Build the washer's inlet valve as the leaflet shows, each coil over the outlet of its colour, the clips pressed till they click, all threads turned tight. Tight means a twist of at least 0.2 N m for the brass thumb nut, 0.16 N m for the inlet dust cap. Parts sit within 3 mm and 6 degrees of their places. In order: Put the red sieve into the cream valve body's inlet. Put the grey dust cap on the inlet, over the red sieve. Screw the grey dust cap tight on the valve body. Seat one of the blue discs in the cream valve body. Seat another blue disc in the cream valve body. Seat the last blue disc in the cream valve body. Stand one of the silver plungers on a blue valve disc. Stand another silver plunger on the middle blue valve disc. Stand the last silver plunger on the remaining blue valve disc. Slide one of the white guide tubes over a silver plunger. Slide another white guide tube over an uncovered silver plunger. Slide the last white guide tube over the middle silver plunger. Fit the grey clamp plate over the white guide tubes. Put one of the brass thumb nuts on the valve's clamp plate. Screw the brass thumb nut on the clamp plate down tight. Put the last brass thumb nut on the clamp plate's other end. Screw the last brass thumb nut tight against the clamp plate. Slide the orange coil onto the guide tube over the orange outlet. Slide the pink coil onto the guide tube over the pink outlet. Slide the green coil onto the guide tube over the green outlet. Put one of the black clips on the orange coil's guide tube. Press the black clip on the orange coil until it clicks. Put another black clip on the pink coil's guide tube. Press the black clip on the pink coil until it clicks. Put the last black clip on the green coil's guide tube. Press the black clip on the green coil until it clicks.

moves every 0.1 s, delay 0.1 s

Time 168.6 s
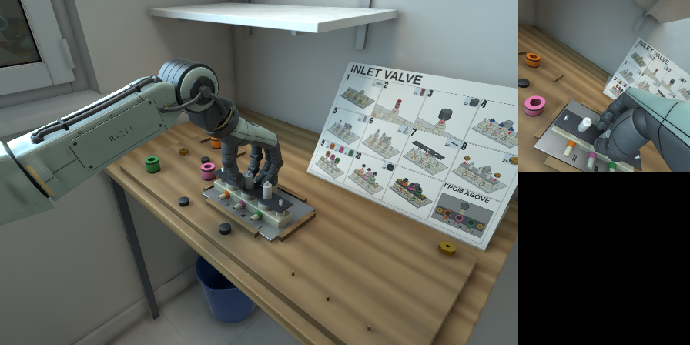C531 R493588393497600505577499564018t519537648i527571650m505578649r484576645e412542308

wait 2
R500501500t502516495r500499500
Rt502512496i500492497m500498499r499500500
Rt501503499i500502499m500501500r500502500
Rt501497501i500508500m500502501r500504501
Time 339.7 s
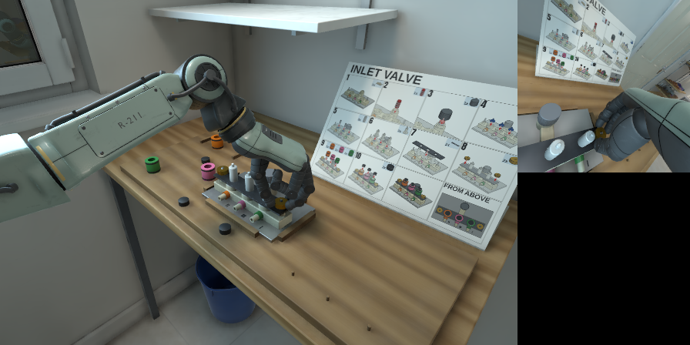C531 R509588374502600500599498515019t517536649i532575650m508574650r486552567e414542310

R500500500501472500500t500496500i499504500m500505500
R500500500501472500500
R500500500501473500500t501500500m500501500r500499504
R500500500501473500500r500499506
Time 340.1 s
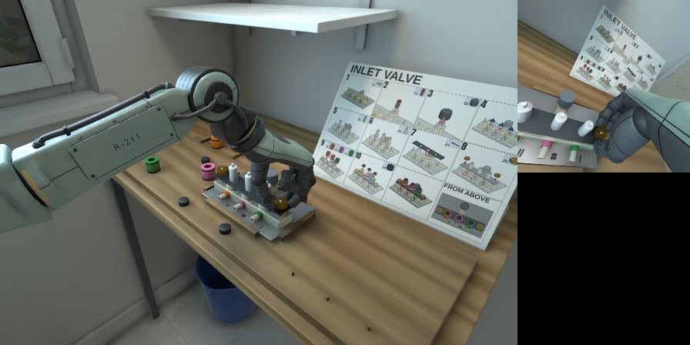C531 R509588374502600501584498555026t518533649i531579650m508579650r486551568e413542307

R500499500500473500500t502501500r500499506
R500499500500472500500r500499506
R500500500500471500500t501502500i500497500m500499500r500498507
R501500500500470501500t500505500i500494500m500496500
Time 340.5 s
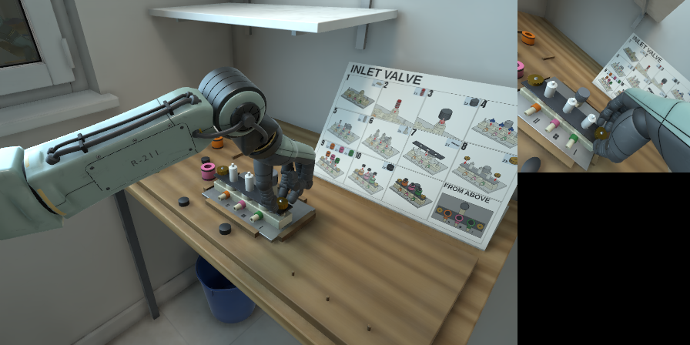C531 R509588374502600501557498582025t519534649i531579650m508578650r486550576e419541309

R501500499500468501500t500505500i500493499m500496500
R501500499501475501500t500505500i500493499m500496500
R500500500500489501500t500504499i499496499m500499500
Rt501512496i498493498m500496498r500500497
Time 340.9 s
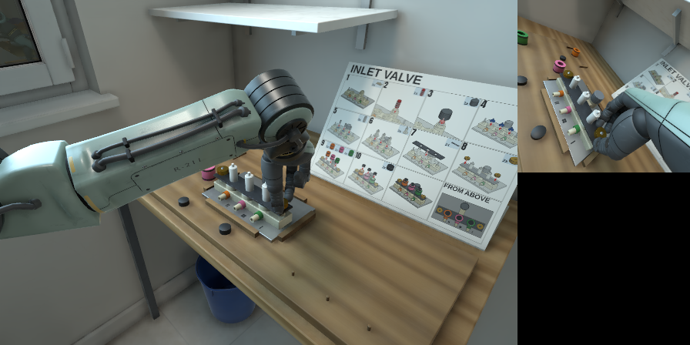C531 R509588374501600502521498598018t520537649i532574651m508574650r486548580e428539311

Rt502521493i497489496m500493496r500500496
R499500500500507500500t503523492i498487495m500492496
R500500500500518500500t502515495i499491497m500495498r500500497
R500499500500526500500r500500497
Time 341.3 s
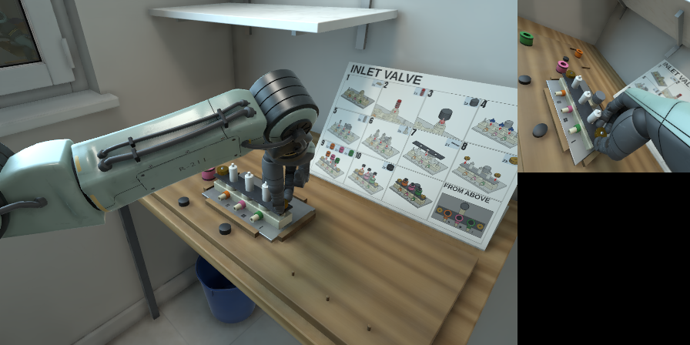C531 R509588374500600501533498594015t517539648i532573650m508574649r486548575e425540310

R500499500500529500500t505515496r500500497
R500499500500528499500t506515496r500501497
R500500500500528499500t508516496m499491497r500501497
R500500500500528499500t507515496m499492497r500501497
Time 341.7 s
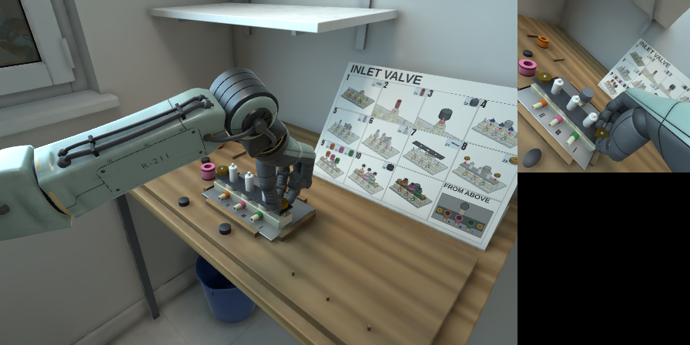C531 R509588374501600501566499576015t517539648i532572650m508576650r486549572e416542308

R500499500500527500500r500501497
R501500500500527500500t507515496m500492497
R501500499500528499500t508517494i497492497m500490496r500501498
R501499499500528499500t510520493i497491497m500489495r500502499
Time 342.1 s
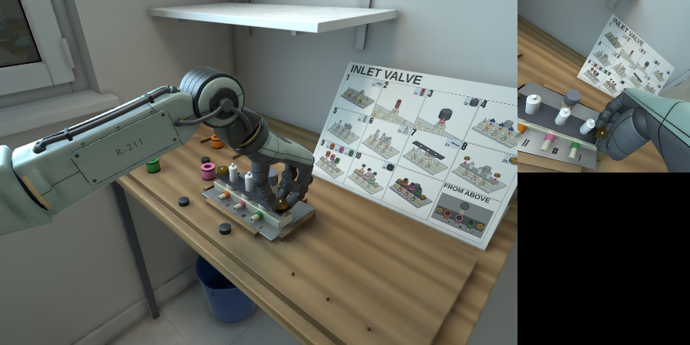C531 R509588375502600501593498537014t514540648i532570649m508576650r486550568e413542308

R502500498499529500500t512520493
R502500497499530501500t515520493i497492497m499487494
R501500497500530500500
R501500495499526500500t507520494i498495498m499485494
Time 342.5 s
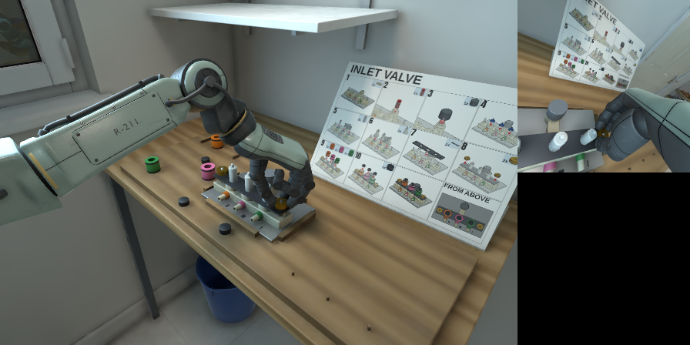C531 R509588375503600501600497495014t519539648i531568649m508577650r486552567e416541312

R500500496499515501500
Rt507521493m500488495
hold
hold
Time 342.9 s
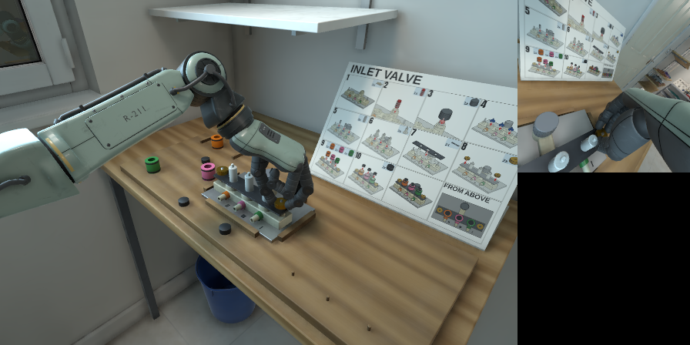C531 R509587375503600500598498482014t519539648i531569649m508575649r486552567e417541314

R500500499500500500500
hold
R500500499
hold
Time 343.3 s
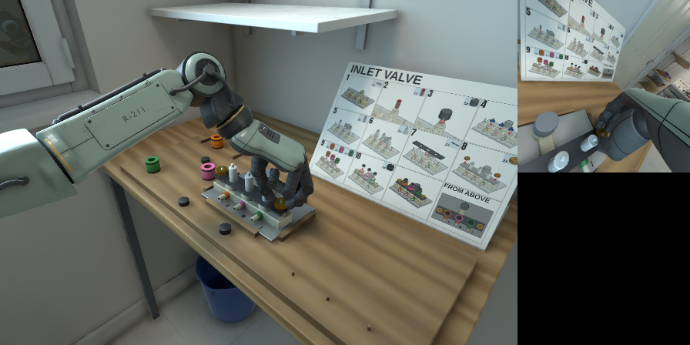C531 R509587375503600501598497483014t519539648i531569649m508575649r486552567e417541314

R500500500500500500500
hold
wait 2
R500500500500500500500
hold
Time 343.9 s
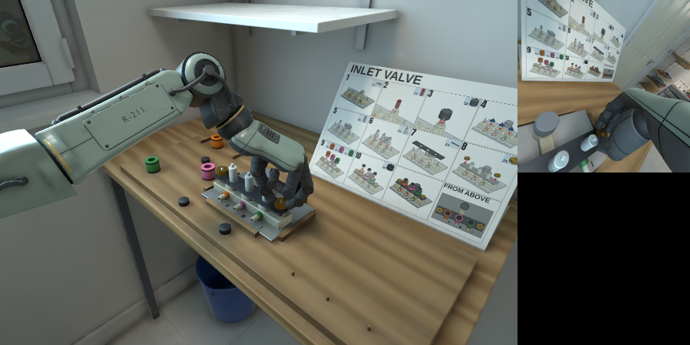C531 R509587375503600501599497483014t519539648i531569649m508575649r486552567e417541314

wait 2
Ri498494498m499488495
R500500499t504510497i499497499m499494497
R500500497499502501500t500499500i501500500m501500500
R500500497499503501500i500501500m501500500
R500501497499502501500m500501500
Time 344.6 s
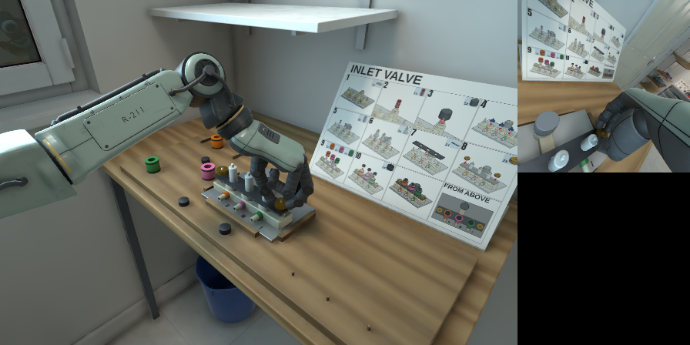C531 R509587375503600500598498483017t519537648i532570649m508576650r486552567e417541314

Rt501500500i499501500
Rt501499500i499501500m500502500
Rt500495500i500506500m500505500r500499501
Rt500494500i499509500m500504500r500498505
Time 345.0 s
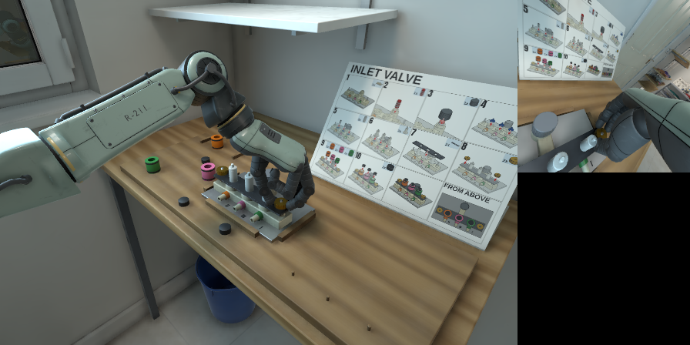C531 R509587374502600500598498482022t519535648i531574650m508579650r486552568e418541314

Rt500496500i499509500m500502500r500497508
Ri500504500r500497508
Rt501500500r500499506
Ri500499500r500500504
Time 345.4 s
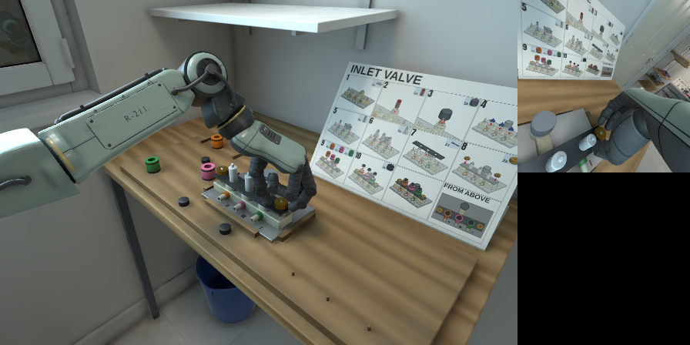C531 R509588374502600500598498481031t519531648i531582650m508581650r486548577e418541314

R500499500
R500498500
R500497500
R500495500
